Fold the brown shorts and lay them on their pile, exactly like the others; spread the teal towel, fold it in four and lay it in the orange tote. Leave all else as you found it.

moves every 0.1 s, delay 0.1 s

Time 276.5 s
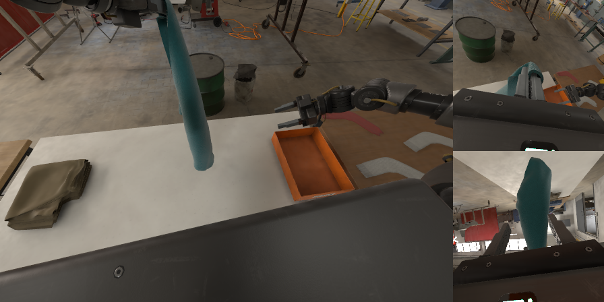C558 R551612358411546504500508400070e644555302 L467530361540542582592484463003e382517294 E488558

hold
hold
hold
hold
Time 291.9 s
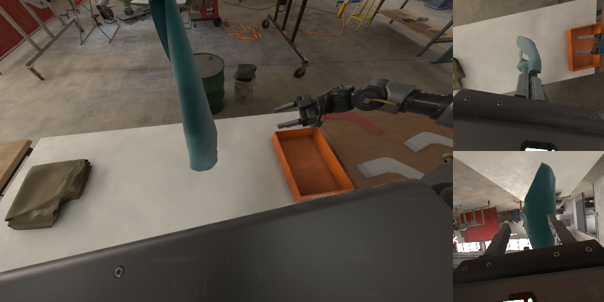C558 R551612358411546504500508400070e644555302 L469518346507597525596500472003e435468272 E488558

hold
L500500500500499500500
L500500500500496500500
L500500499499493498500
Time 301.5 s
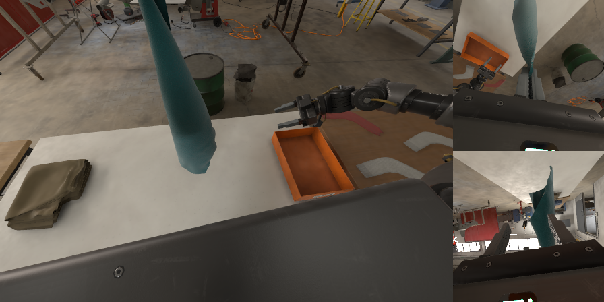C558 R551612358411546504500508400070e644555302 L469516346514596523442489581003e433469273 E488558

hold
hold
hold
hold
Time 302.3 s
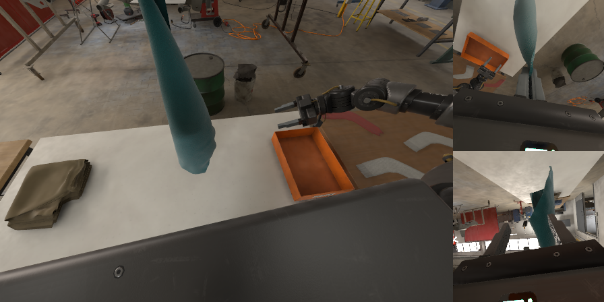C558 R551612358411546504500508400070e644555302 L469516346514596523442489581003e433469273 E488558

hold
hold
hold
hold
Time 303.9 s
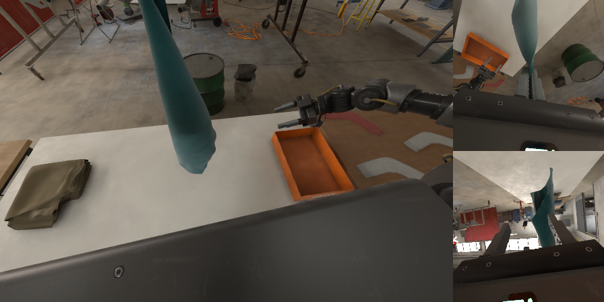C558 R551612358411546504500508400070e644555302 L469516346514596523442489581003e433469273 E488558

hold
hold
hold
hold
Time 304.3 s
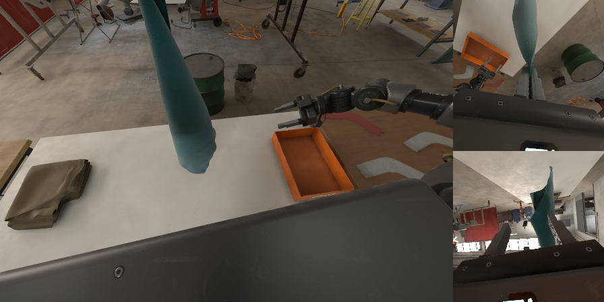C558 R551612358411546504500508400070e644555302 L469516346514596523442489581003e433469273 E488558

hold
hold
hold
R499501500
R495504500 L500501499
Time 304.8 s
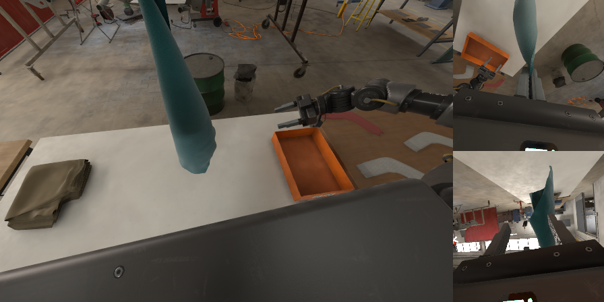C558 R551612358411546504500508400070e644555302 L469516346514596523442489581003e433469273 E488558

R490509501500500501500 L500503499
R483516502e490505515 L500506500
R478521504499500501500 L499508500
R475523504499500501500 L499508501
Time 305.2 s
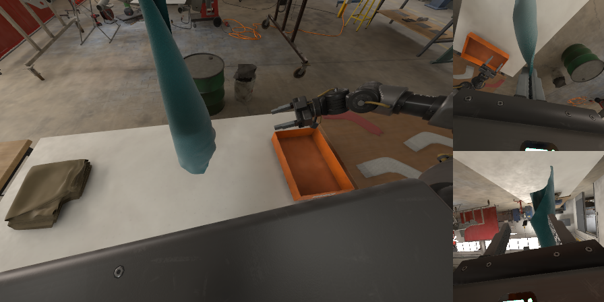C558 R547616359411546503500508400070e642557305 L470517346514596523442489581003e431469274 E488558

R475524504499500502500 L499509500
R475523503 L499508500
R476523504500500501500 L500508499
R476523504500500501500 L500508499
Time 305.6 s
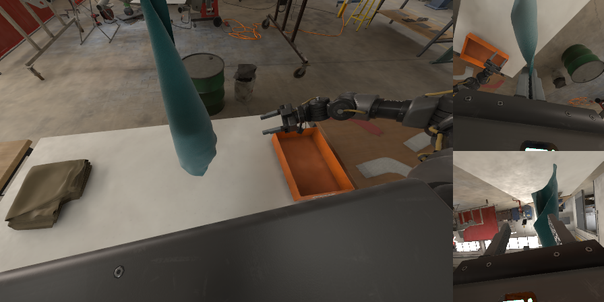C558 R538626360410544502501506400070e635563312 L470521346514596523442489581003e428471275 E488558

R476524504500499502500 L500508499
R476524503 L499508500
R475524503500500501500 L500508500
R476523504500500501500 L500509499
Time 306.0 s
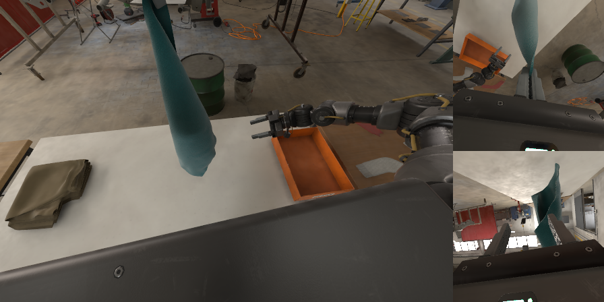C558 R528635362409542501502506400070e627570319 L470525346514596523442489581003e426472277 E488558

R476522504500500502500 L500508499
R476523504 L500508499
R476523503500500501500 L499508500
R476523504499500501500e475518511 L499508500
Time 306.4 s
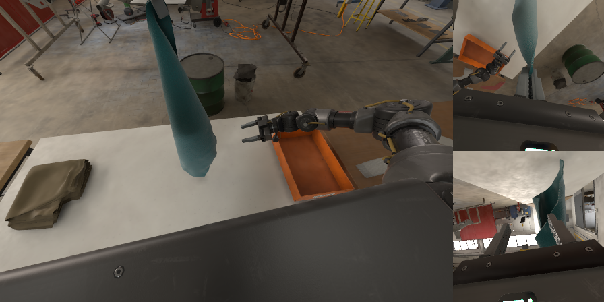C558 R519644363408540501502506400070e618579323 L470528346514596523442489581003e423473278 E488558

R476523503499500501500e474518510 L500508500
R475524504500500501500 L500508499
R476523503500500501500 L500508499
R481519503500500501500 L500507499
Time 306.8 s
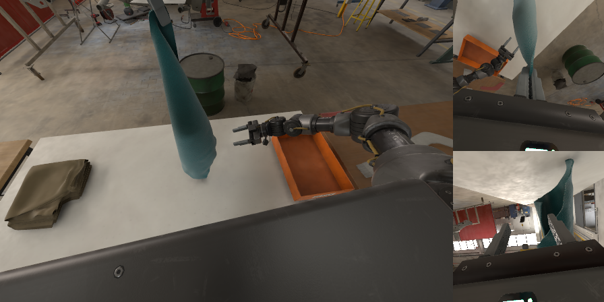C558 R509653365408539500502505400070e608586327 L470531346514596523442489581003e421474279 E488558

R486513502500500501500 L500504500
R493506502
hold
R500500500 L500500499
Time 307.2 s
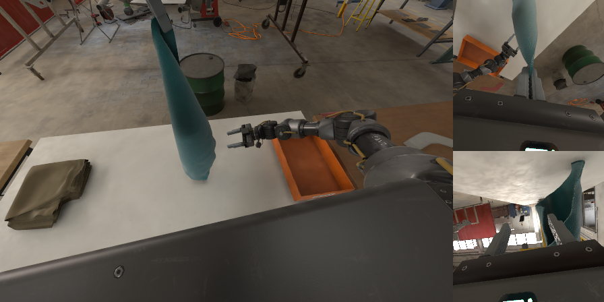C558 R502660366407537500503505400070e601592328 L470534346514596523442489581003e420476280 E488558

R500500499 L500500499
hold
hold
hold
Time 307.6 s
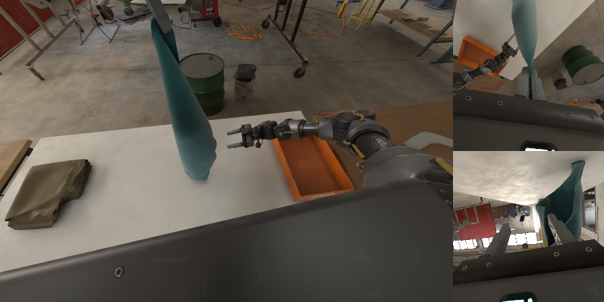C558 R502660366407537500502505400070e601592328 L469534346514596523442489581003e420476280 E488558

hold
hold
hold
hold
hold
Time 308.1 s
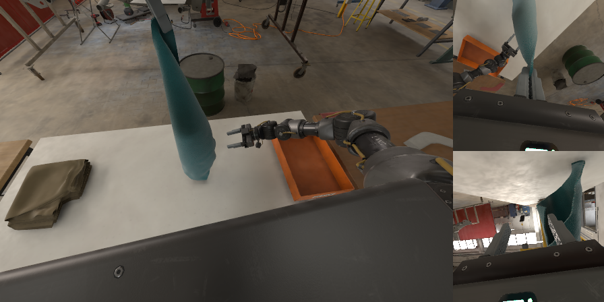C558 R502660366407537500502505400070e601592328 L469534346514596523442489581003e420476280 E488558

hold
hold
hold
hold
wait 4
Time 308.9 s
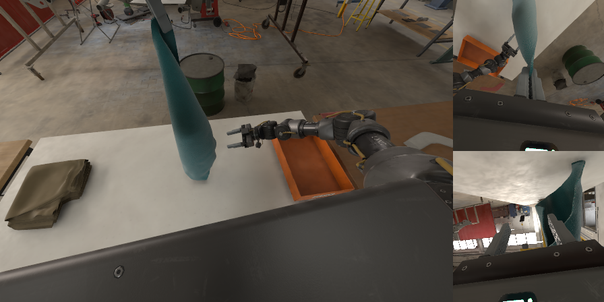C558 R502660366407537500502505400070e601592328 L469534346514596523442489581003e420476280 E488558

hold
hold
hold
hold
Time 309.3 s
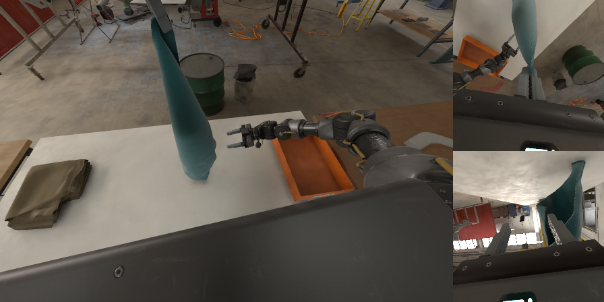C558 R502660366407537500502505400070e601592328 L469534346514596523442489581003e420476280 E488558

R500500494500503500500
R499500487499507501494
R498500479499511501500
R496500476499515502491
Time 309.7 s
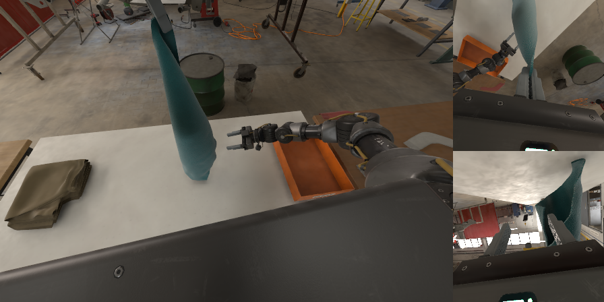C558 R502660363407537505496504400069e603592326 L470534346514596523442489581003e420476280 E488558

R494499478499516502500
R493500481498517502497e510514484
R491499488498517501500
R490501491498516501497
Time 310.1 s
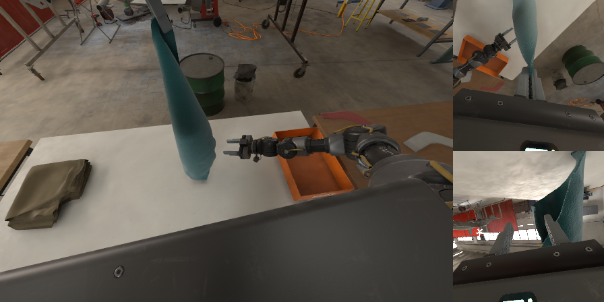C558 R499660355410535525474502403058e609598319 L469534346514596523442489581003e420476280 E488558

R488501496499514502500
R488502498499511501500
R485502503500507501500
R482503507
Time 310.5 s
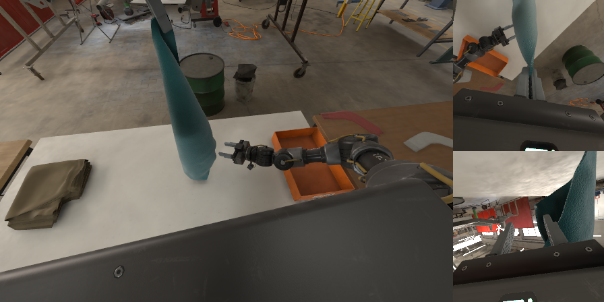C558 R495661353415534539458500409055e608604315 L469534346514596523442489581003e420476280 E488558

R483504509
R487503509
R493502505
R498500502
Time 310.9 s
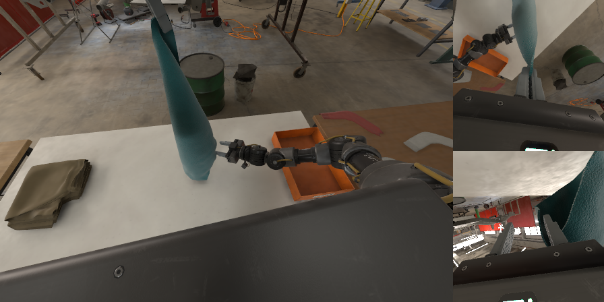C558 R489662356416534542456500410055e602607316 L470534346514596523442489581003e420476280 E488558

hold
hold
hold
hold
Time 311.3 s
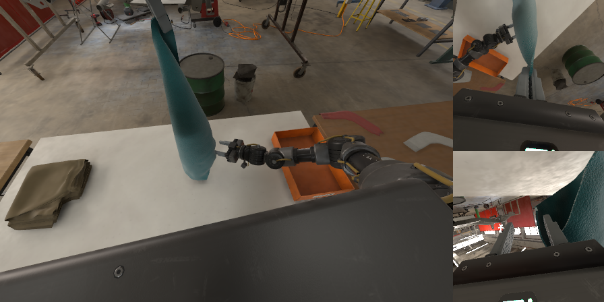C558 R488662357416534542456500410055e601608317 L469534346514596523442489581003e420476280 E488558

hold
hold
hold
hold
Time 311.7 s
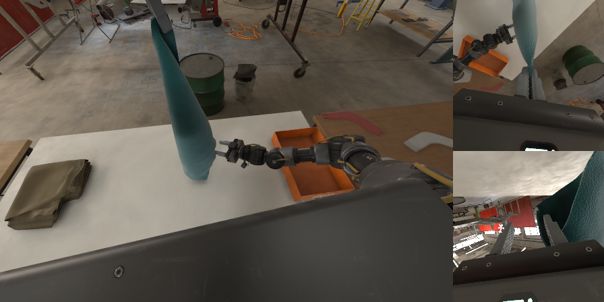C558 R488662357416534542456500410055e601608316 L469534346514596523442489581003e420476280 E488558

hold
hold
hold
hold
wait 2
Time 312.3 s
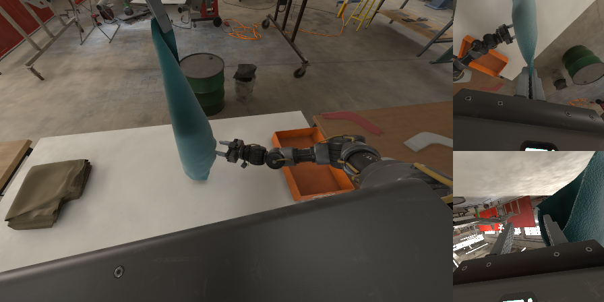C558 R488662357416534542456500410055e601608316 L469534346514596523442489581003e420476280 E488558

hold
hold
hold
hold
R495501500
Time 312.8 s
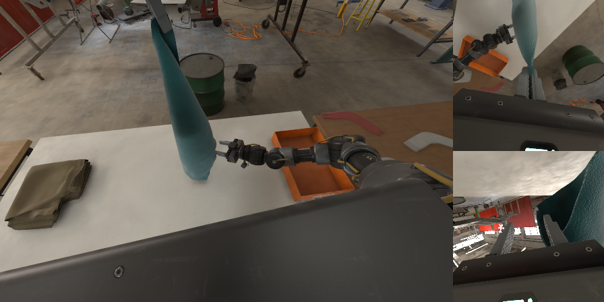C558 R488662357416534542456500410055e601608316 L469534346514596523442489581003e420476280 E488558

R491503500500500500497
R484504501
R480505502
R478506502e479505506
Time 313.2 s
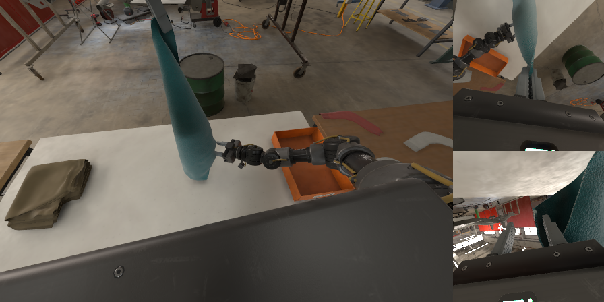C558 R484663357415534541456500410052e598609317 L469534346514596523442489581003e420476280 E488558

R479506501e479505505
R482505501
R487504501
R494502500500500500497
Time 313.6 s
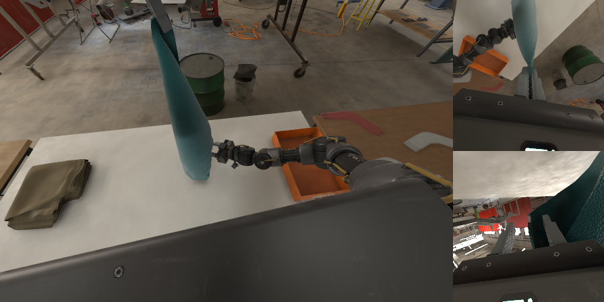C558 R476666357415534541456500410052e590611318 L470534346514596523442489581003e420476280 E488558

R498500500
hold
hold
hold
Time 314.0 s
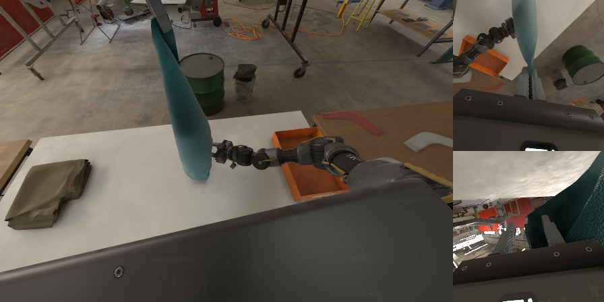C558 R475666358415534541456500410049e588612318 L469534346514596523442489581003e420476280 E488558

hold
R500500500500500500460
R500500500500500500460
R500500500500500500460
hold
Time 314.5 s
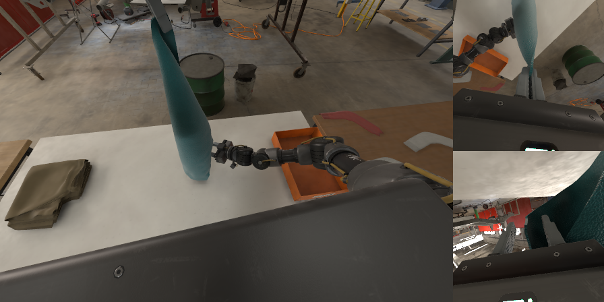C558 R475666358415534541456500410049e588612318 L469534346514596523442489581003e420476280 E488558

R500499500500500500465
hold
hold
hold
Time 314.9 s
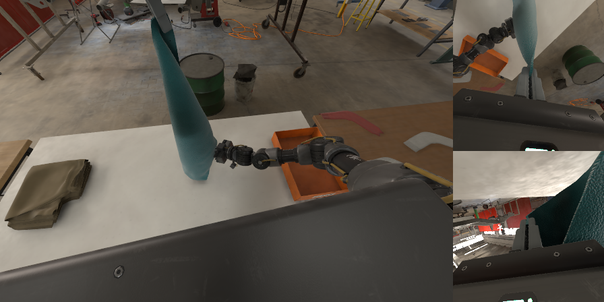C558 R475666358415534541456500410003e588612318 L469534346514596523442489581003e420476280 E488558

hold
hold
hold
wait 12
R501500502500499499500 L500500499501503501500e500497496
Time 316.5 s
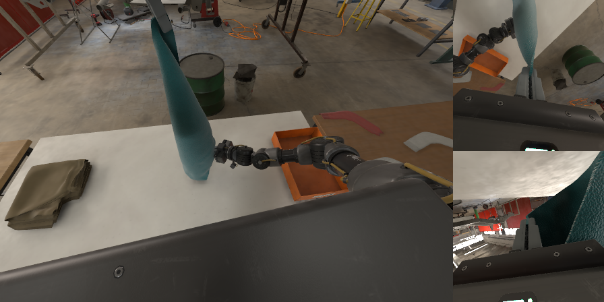C558 R475666358415534541456500410003e588612318 L469534346514596523442489581003e420476280 E488558

R503499504 L499500499501507502500
R506498507499498499500 L498500499502512503500
R507497508499497499500 L497500499502515504500
R507496510499496498500 L497501499503517505500
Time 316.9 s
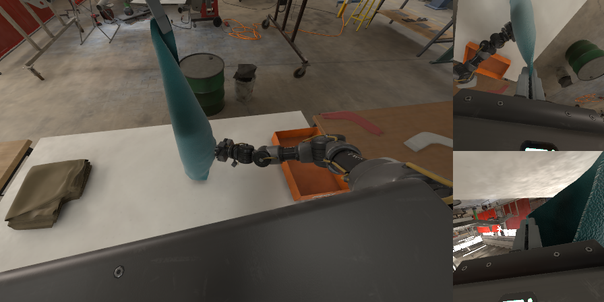C558 R477665360415535540458500409003e589611319 L469534346514596523453486587003e420475279 E488558

R507496510500497498500 L497501499503518506500
R508496510499497498500 L496502499503518506500
R509495509499496498500 L495502499503518505500
R509493509499496499500 L495502499503518505500
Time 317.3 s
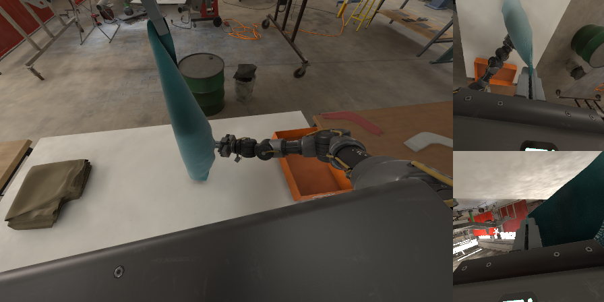C558 R479664364414538536462500408003e591606322 L468535345512596523476480595003e420474278 E488558

R509494509500496499500 L494502499503518505500
R509494509500496498500 L494502499503518506500
R510493509499496498500 L494502499503518506500e499496493
R510492508499496498500 L494503498502518505500e499496493
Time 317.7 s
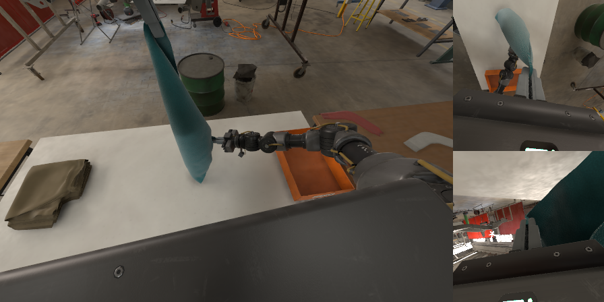C558 R483662367414539531466500406003e593602325 L466536345511596524499476597003e419473276 E488558

R510492508499496499500 L493503498502518505500
R510492508500496499500 L493502499503518505500
R510492507500497498500 L493503499503518506500
R511492507500497497500 L493504499503517506500
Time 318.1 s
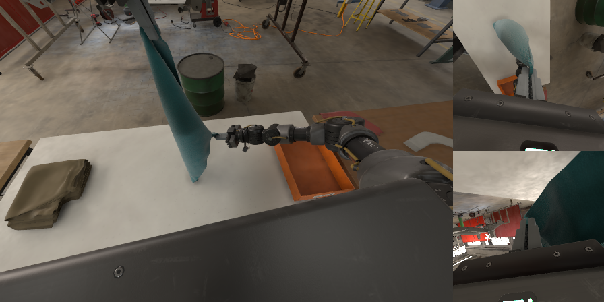C558 R487658371413542526471500404003e596597327 L463537345510596525528473592003e418471274 E488558

R513492507499498496500 L492503499502517506500
R514490508500498496500 L491503499502517506500
R514489508500498496500e508481506 L490504500502518506500
R514488508500498496500 L489505500503518506500
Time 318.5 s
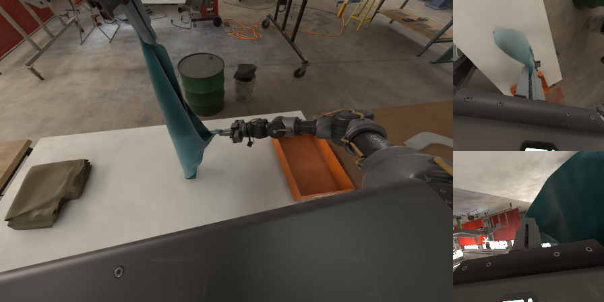C558 R492655374415546524474501404003e599592329 L459539344508596526551474582003e417471272 E488558

R514487508500498496500 L488505500503517506500
R514487508500497496500 L487505500502517507500e492502500
R515486508500498496500 L487505501502517507500
R516486508500498496500 L487506501502518507500
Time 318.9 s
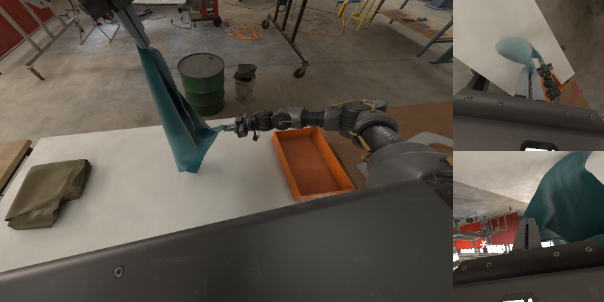C558 R498650378416551522476502403003e602585331 L455541345506596527571477566003e414471271 E488558

R516485507500498496500 L486506501502518506500e490503499
R516484507500498496500 L486506501503517506500e487506501
R514484506500498496500 L485506501503517506500
R514484505500498496500 L485506502502517507500
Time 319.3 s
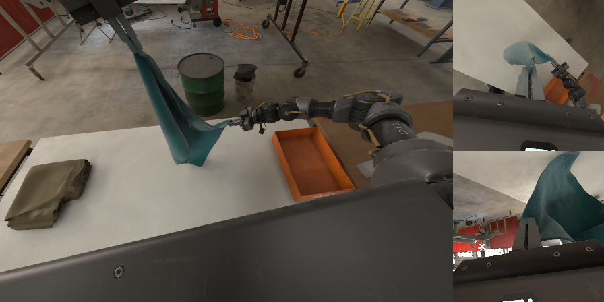C558 R505643380419555520478504402003e606577332 L449543345505596529587482546003e410472271 E488558

R514483505500498496500 L486507502502518507500e490504501
R514484504500498496500 L487507502502518506500e486507503
R513485503500497495500 L487507502502517506500e486506501
R511484502501497494500 L486507502502517507500
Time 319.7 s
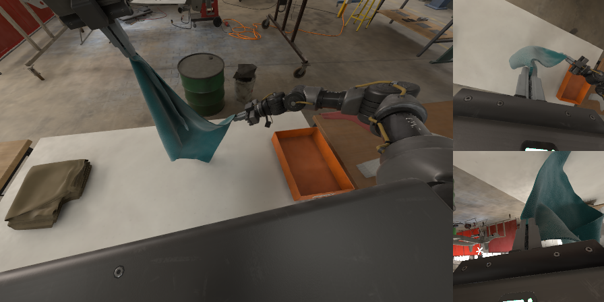C558 R510637382422560518481505402003e609571332 L443546346504595531597489523003e405474272 E488558

R510483501502498494500 L486507502502517507500
R511484501503498493500 L486507502502517507500e491505501
R512484501503497493500 L486507502502517507500e488508503
R511483502504497493500 L487508503501518507500
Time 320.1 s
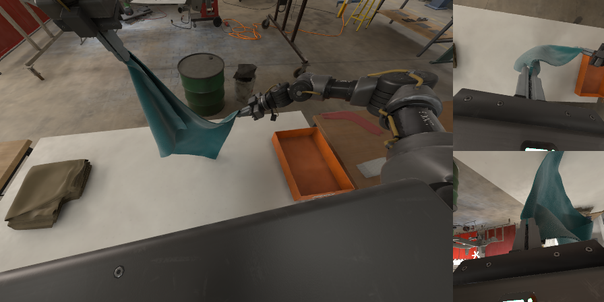C558 R515631383427566518485509402003e611563332 L438549347502595532600498500003e402476272 E488558

R511483502504498493500 L486509504501518507500
R510483501504498492500 L486509504502517508500e491506502
R510482501503498492500 L486509504502517508500e488509504
R509482501503498493500 L486509504502517507500
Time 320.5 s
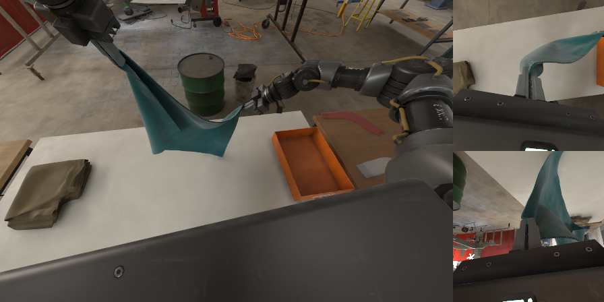C558 R519624384433572519489516402003e613556332 L432553349500594534597509476003e398478272 E488558

R510481502503498493500e501477501 L485510505501517507500
R510481501504497492500 L485510505501517507500
R509480501504497492500 L485510505502518507500e489509503
R508480500503498492500 L486511505502518507500e486513504
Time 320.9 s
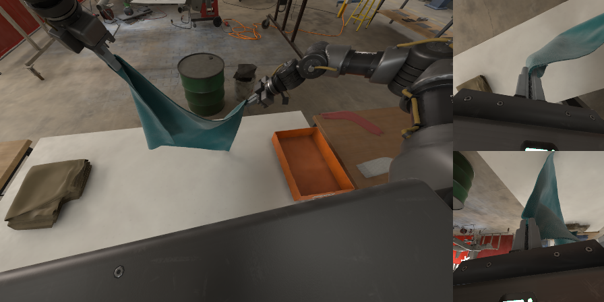C558 R523616384440577521494521403003e613547332 L426557351499594535587518454003e395481273 E488558

R508479501503498493500 L486512506502517507500e488512504
R507478501504498492500 L485512506501517508500e491509503
R508478501504498492500 L485512506501517508500e490510504
R508476500504500490500 L485513506501517509500e488513505
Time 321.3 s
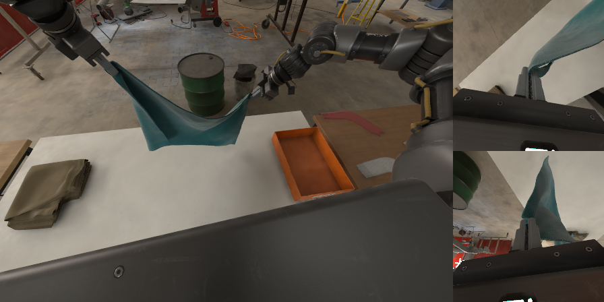C558 R526608385448582523499526404003e612540332 L421562353499593537571527435003e390485275 E488558

R509476499505501490500 L485514506501517509500e489513505
R508475497505501489500 L485515506501516509500e490513506
R508473496505501489500 L484517507501516509500e489515506
R508471495505501489500 L485517508501516509500e490515506
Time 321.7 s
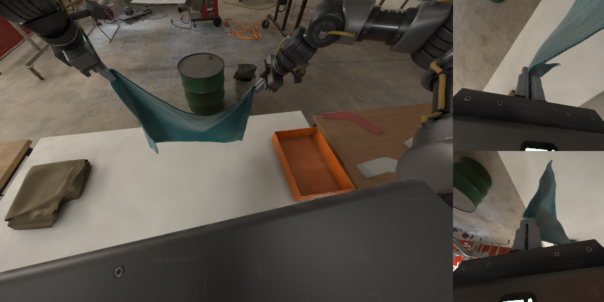C558 R530598384460587529502533405003e610530332 L415568356496592539551535422003e385491277 E488558

R508471495505501489500 L485518508501516508500e493512504
R508470495505501489500 L485519508501517509500e494510504
R508470494505501489500 L485519508501517509500e492513505
R506474494504500491500 L487515506501514507500e491515505
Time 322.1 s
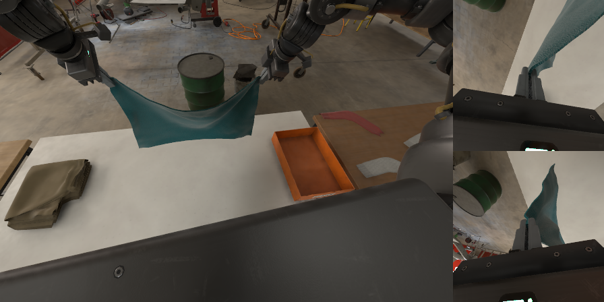C558 R533586383474590536505539408003e606519330 L408576359494591541527541413003e382496279 E488558

R504481496503500494500 L490512505500510505500e492514504
R502490498502500497500 L495506503500505503500
hold
hold
